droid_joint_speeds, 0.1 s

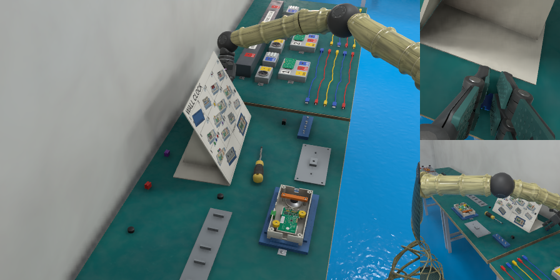R joints 100 50 39 48 -17 -80 61, 843 -587 36, -4 62 -79, 100 7 1, 13. Torso joints 617. Base. Camera 496 1149 1105, 18 -79 -58, -97 -22 0

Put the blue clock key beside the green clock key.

[0.24, 0.13, -0.09, 0.22, -0.13, -0.10, -0.06, 1.00, 0.000, 0.000, 0.000, 0.00]
